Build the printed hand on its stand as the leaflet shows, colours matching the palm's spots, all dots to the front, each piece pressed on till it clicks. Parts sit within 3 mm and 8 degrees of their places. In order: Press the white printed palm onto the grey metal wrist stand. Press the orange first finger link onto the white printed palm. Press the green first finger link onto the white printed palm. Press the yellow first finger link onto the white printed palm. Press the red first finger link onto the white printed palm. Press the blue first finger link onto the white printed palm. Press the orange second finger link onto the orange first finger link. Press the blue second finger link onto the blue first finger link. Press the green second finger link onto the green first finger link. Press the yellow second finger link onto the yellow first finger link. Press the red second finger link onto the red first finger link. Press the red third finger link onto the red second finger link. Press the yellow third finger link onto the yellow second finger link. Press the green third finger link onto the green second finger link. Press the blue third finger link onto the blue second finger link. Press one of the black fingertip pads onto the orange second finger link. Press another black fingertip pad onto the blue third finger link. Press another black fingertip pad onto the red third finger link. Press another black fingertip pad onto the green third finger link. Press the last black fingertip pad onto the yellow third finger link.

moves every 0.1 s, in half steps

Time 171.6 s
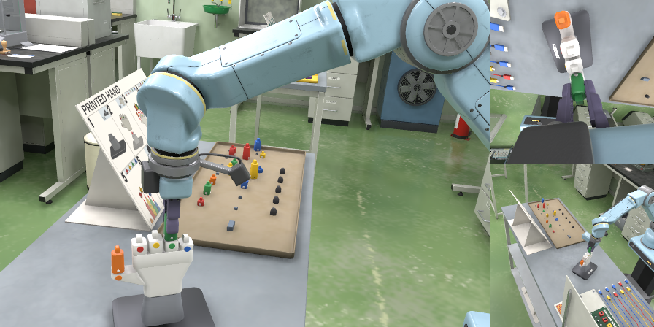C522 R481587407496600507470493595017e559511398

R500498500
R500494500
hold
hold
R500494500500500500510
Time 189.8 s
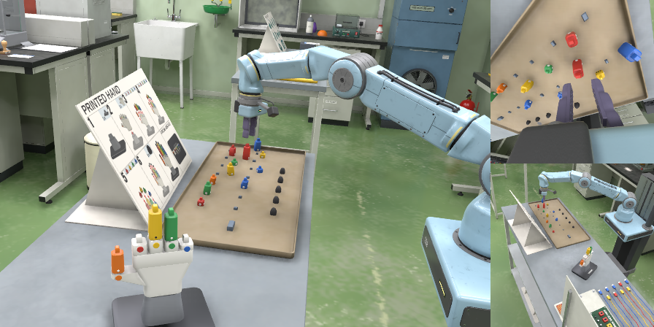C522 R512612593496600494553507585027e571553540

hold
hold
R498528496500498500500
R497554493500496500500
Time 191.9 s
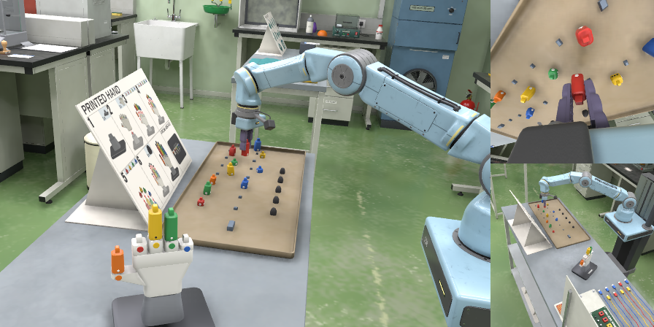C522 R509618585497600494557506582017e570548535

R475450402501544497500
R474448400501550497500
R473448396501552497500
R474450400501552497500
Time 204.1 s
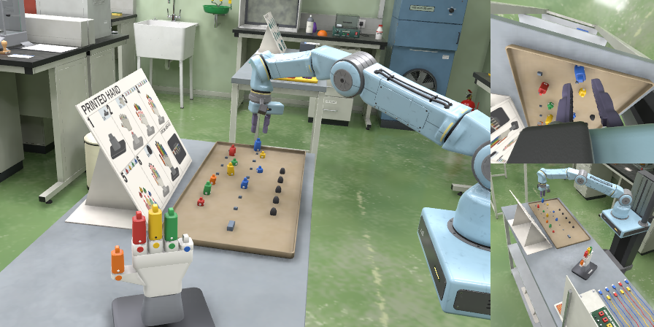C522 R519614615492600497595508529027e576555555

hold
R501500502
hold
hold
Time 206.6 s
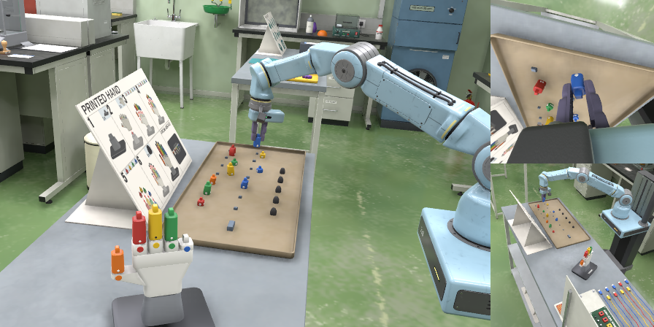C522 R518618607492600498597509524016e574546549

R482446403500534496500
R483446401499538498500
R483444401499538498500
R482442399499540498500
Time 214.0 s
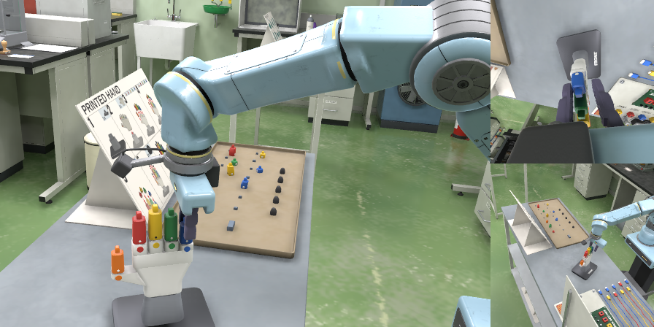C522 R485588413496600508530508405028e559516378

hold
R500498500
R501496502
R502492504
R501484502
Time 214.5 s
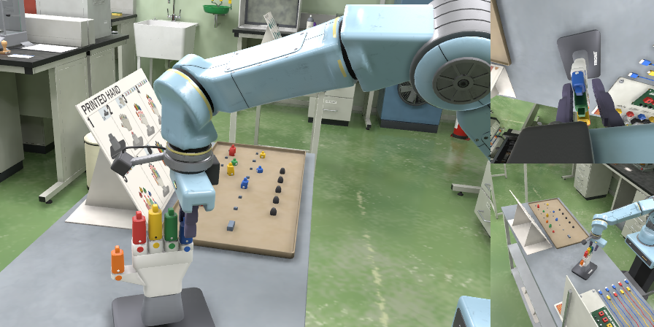C522 R486587413496600507531508405028e560515378

R499472513
R499460533
R496474563500496500496
R496508591500488500500
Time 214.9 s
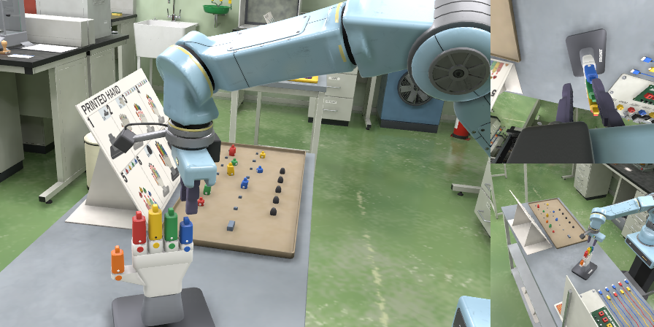C522 R485581420496600507532508406027e560514383

R493538605500478500500
R495548609498468501500
R496548606498460501500
R496548606501458502500
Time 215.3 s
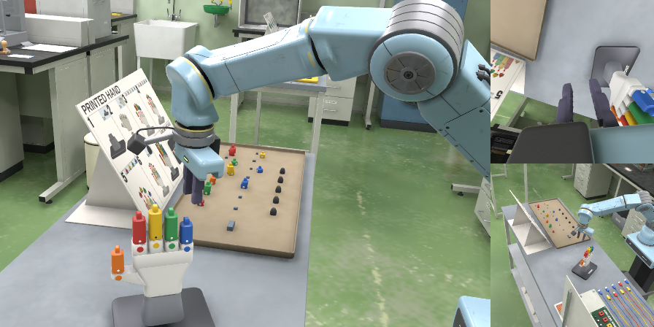C522 R484590444494600506553508415024e554519399

R495552605501458502500
R494550603501456502500
R495552605501456502500
R496552606501456502500
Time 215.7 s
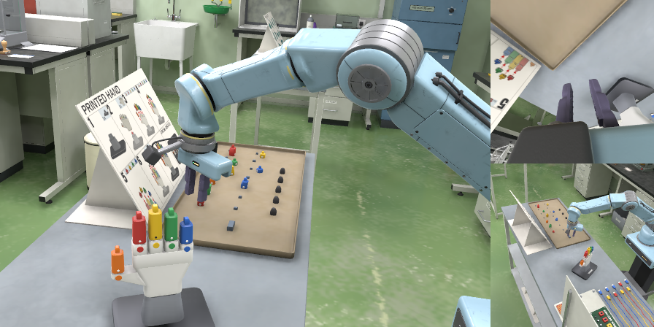C522 R483601467491600505578510438024e550527418

R495550605501458502500
R495550605502458504500
R495548605502458504500
R496546602503458503500
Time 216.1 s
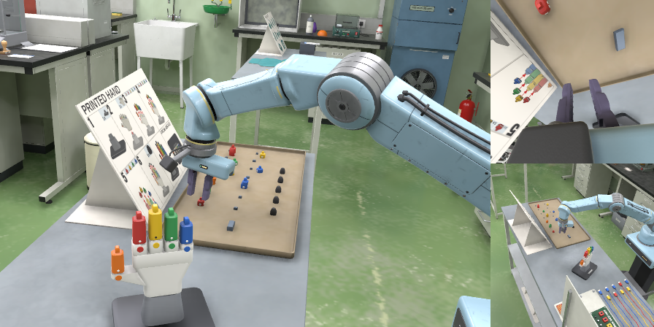C522 R482612491489599503593511466024e548542439

R497538584503466503500
R498524555502478504500
R497510529501486502500
hold
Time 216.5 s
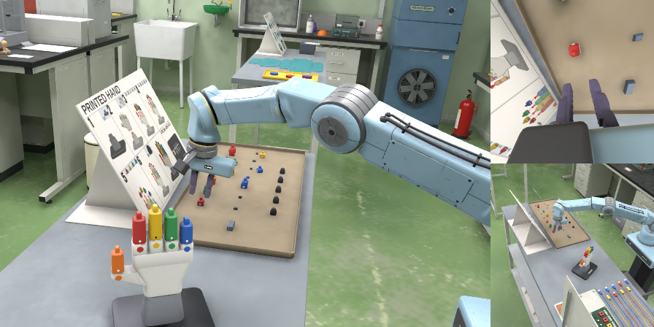C522 R482618504487599502598513485024e549556451

hold
hold
hold
B500496500
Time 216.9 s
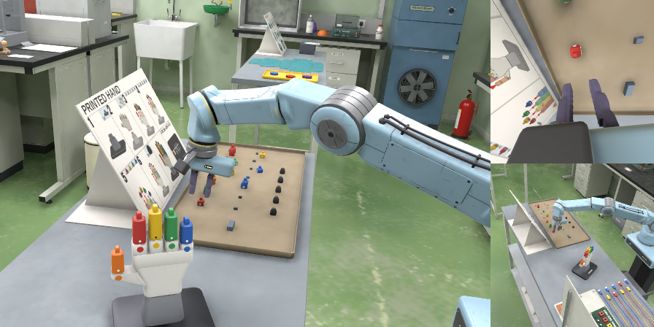C522 R481618504487599502598513486024e549556451

R500500500 B500485500
B500471500
B501458500
B501449500
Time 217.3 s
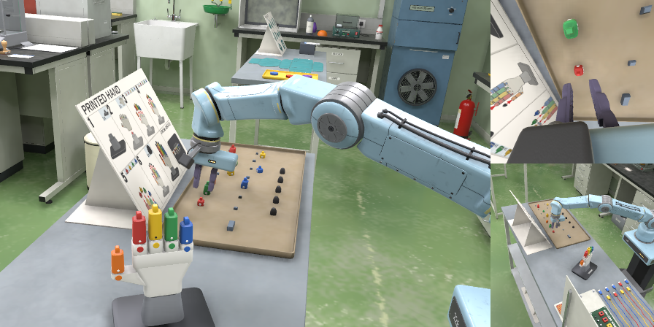C522 R483618515487599502598513485024e551556462

R499502503 B501445500
B501446500
B500452500
B501462500
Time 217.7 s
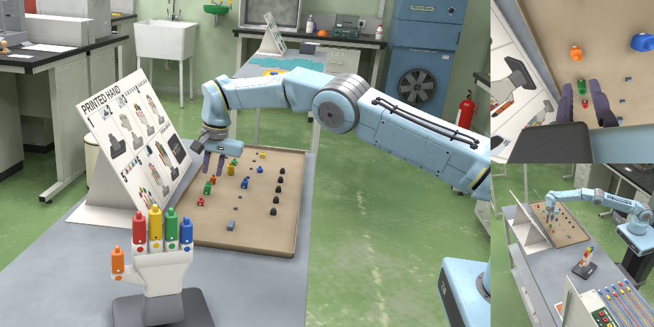C522 R487618539487599502598513485024e555557486

B501475500
B500490500
hold
hold
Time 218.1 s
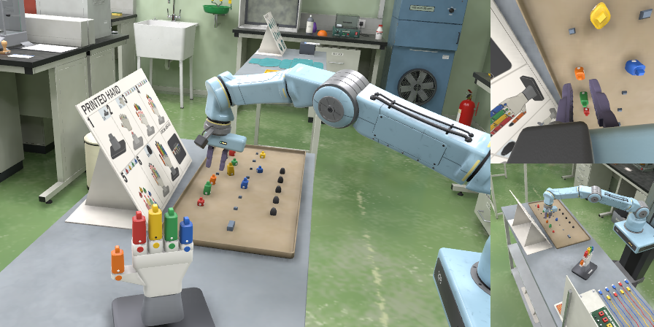C522 R488618545487599502598513485024e556557492

hold
hold
hold
R498522501500502500500
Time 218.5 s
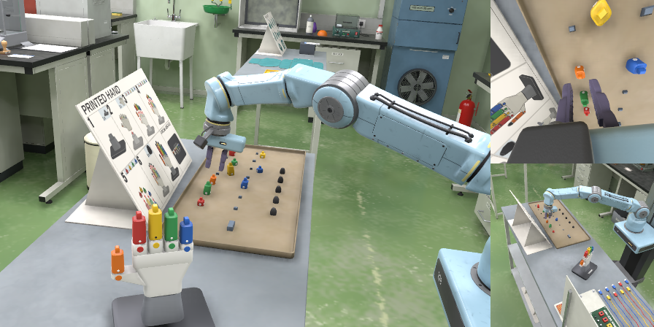C522 R488618545487599502598513485024e556557492

R498542501500504500500
R496544502500504500500
R498534501
R502520499
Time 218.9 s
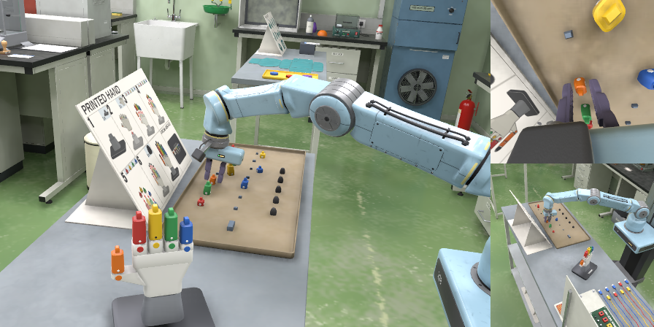C522 R487627546487599502598513483024e555561493

R502508499
R502500499
R502502499500500500476
R502500499
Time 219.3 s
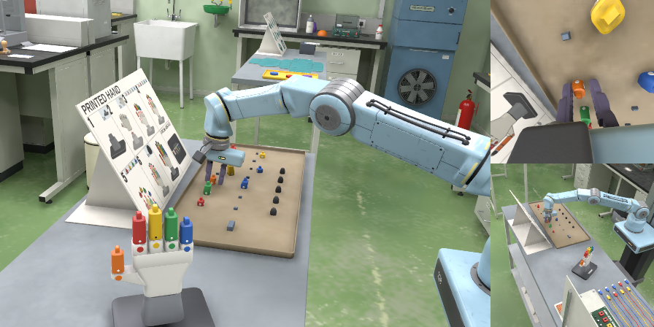C522 R488628545487599502598513483022e555561492

hold
hold
hold
hold
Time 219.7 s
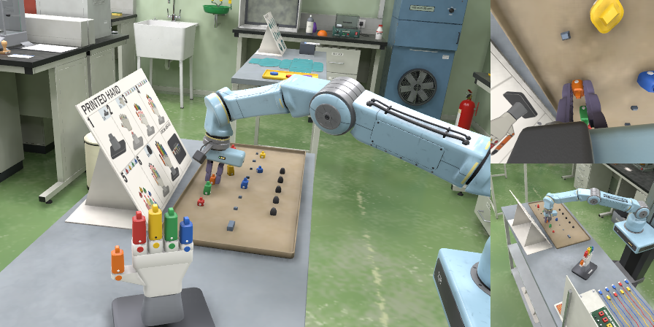C522 R488628545487599502598513483015e555560492

R500498500
R500490500
R498478496
R494456476500504500500
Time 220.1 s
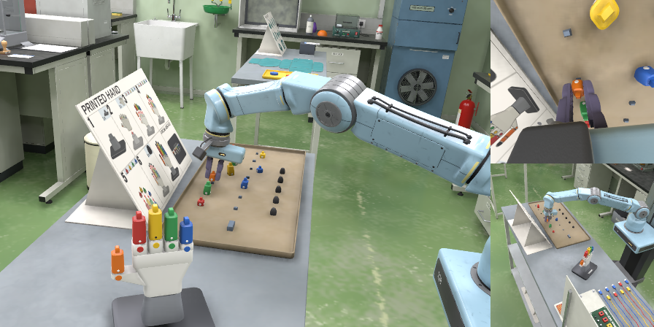C522 R488624545487599502598513483015e555559492

R489438450499510498500
R485428424499520498500
R483434409499530498500
R480434402499534498500
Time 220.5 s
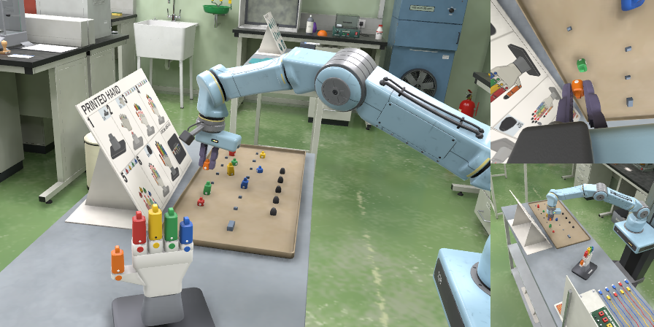C522 R484609527488599504593513465015e554544479

R480434402501536497500
R481434401501536497500
R481434401499538498500
R480436402499538498500
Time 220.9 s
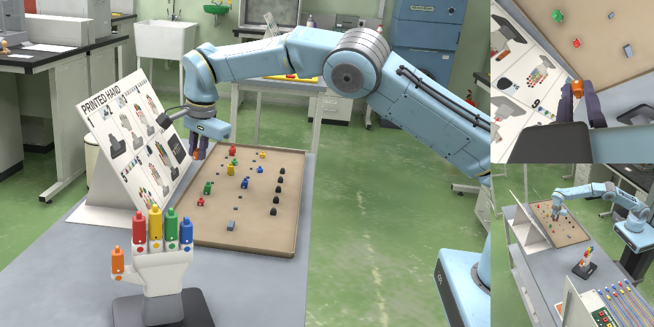C522 R480594505491599507579511440015e553533462

R479438400500538500500
R478440398500538500500
R479442396502538499500
R480448398502538499500
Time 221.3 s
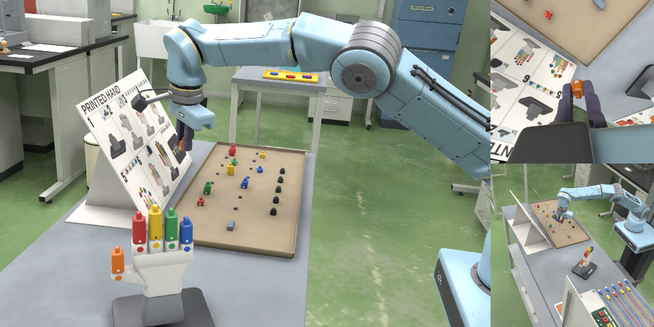C522 R475581483493599509559512420015e553529446

R478450394501538502500
R479458396501536502500
R480470404501534502500
R484482427503526501500
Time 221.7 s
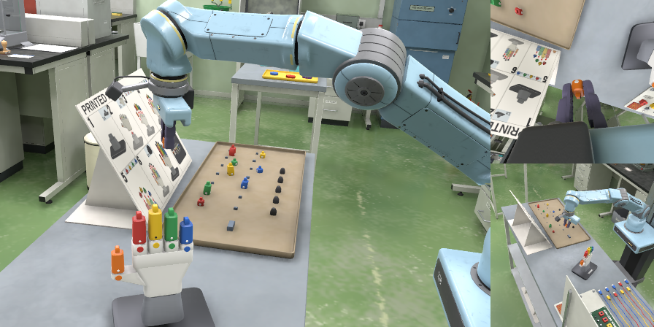C522 R471573461495599512535513407015e552531434

R490492452500516500500
R496500480500506500500
R498500496
R500498500500500500500
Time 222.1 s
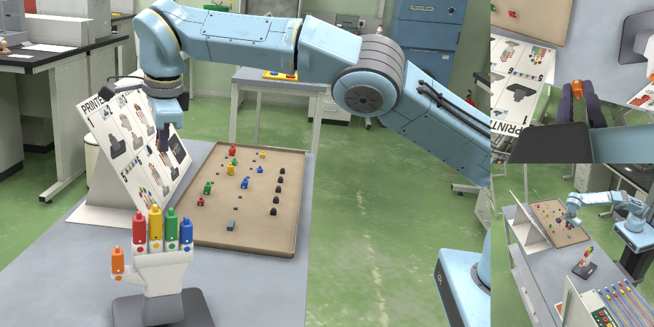C522 R470572456495599512530513406015e551533432

R500500500
B500501500
B500508500
B499520500
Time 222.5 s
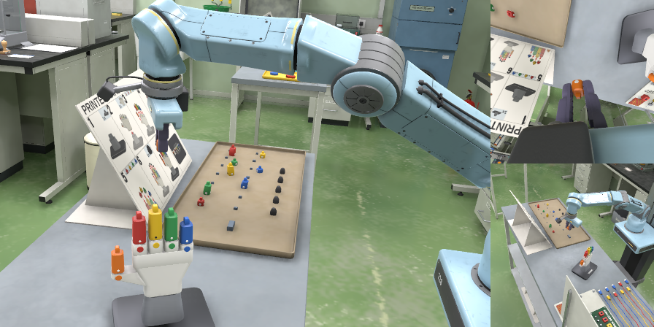C522 R470572455495599512530513406015e550533431

B499533500
B500544499
B499552499
B499557499
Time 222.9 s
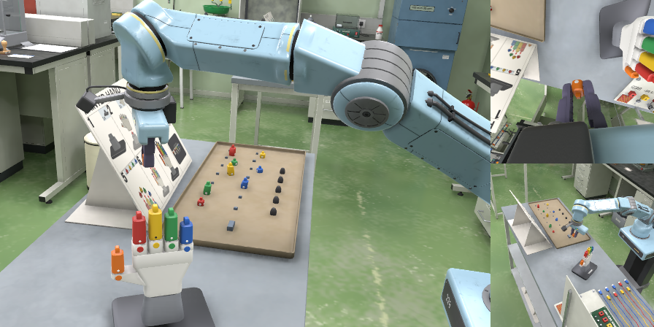C522 R467572435495599512530513405015e548533413

B499559499
B499557499
B499551500
B499541500
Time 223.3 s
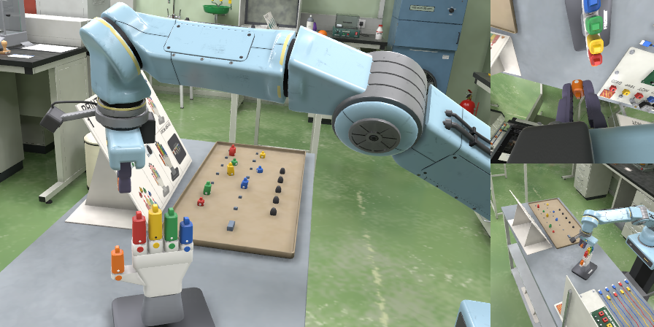C522 R463572411495599512530513405015e544533388

B500531500
B499518500
hold
hold
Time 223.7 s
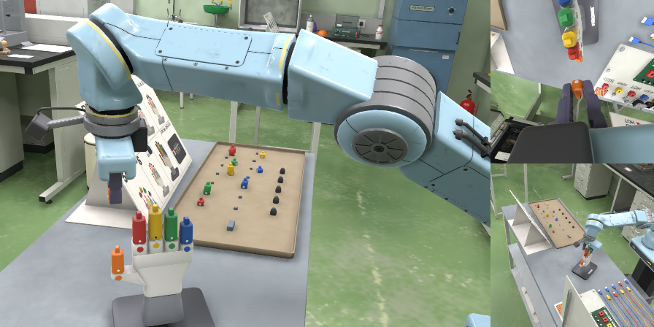C522 R462572404495599512530513406015e542533379

hold
hold
hold
hold
hold
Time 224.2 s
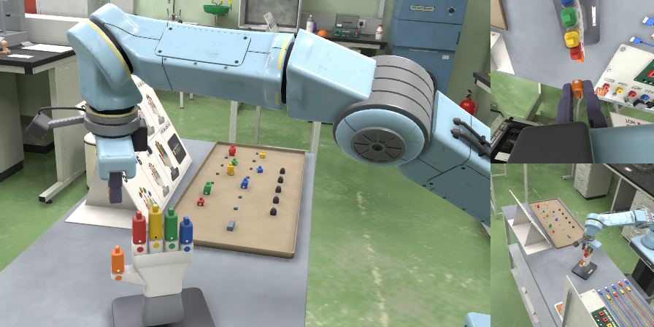C522 R462572405495599512530513405015e542533380

R500530500
R500558500
R502566499500498500500
R502556499
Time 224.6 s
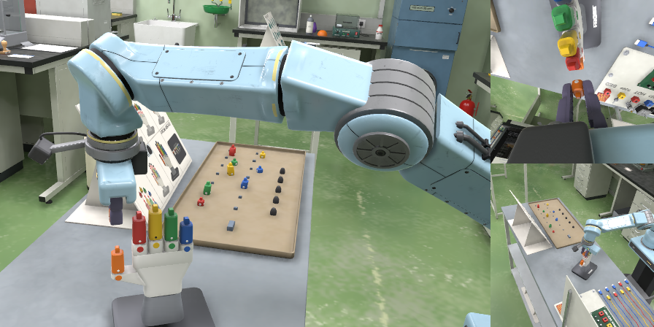C522 R462582405495599512530513406015e542533377

R500546500
R498538501
R500522500
R502510499
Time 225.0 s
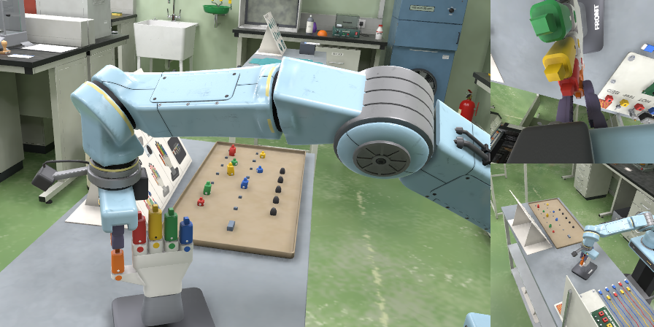C522 R462590405495599512531513406015e542535375

R500508500
R500510500
R500514500
R500520500
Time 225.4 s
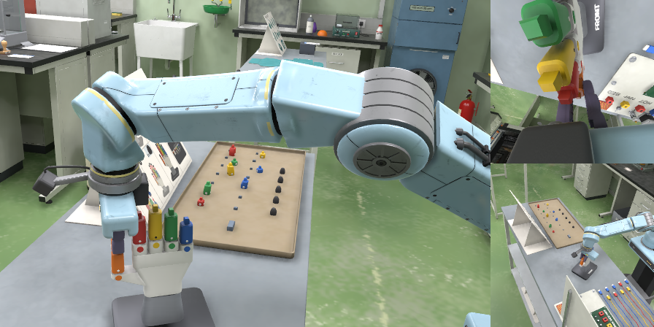C522 R462593405495599512530513406015e542535375

R500520500
R500526500
R500526500
R500522500
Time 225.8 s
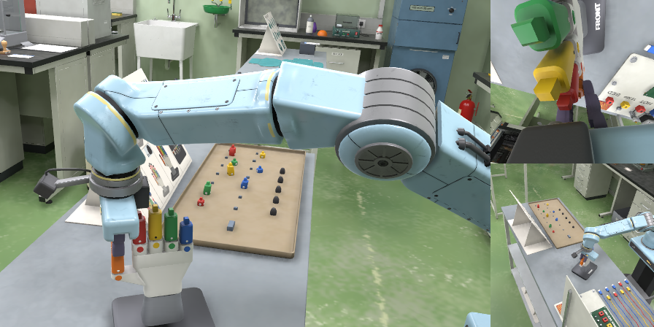C522 R462593405494599512531513406015e542535374

R500510500
R500496500
R502492499
hold
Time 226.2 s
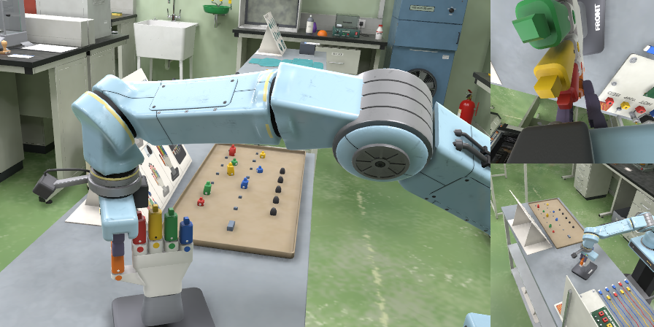C522 R462593405495599512531513406015e542536375

hold
R502492499499500498510
R502492499499500498508
hold
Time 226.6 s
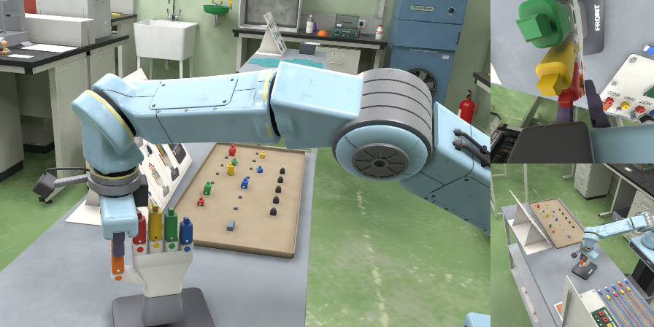C522 R462592405496599512531513406022e542535375

hold
R498500501
R499498503
R499494503500500500504
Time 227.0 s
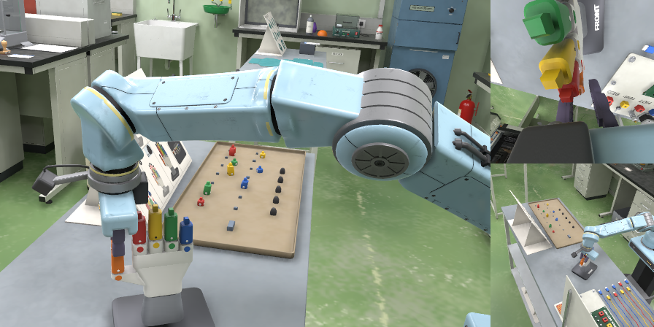C522 R462592405496599512531513406023e541536375

R500484500
R501460502
R503426507
R513418529500498500500
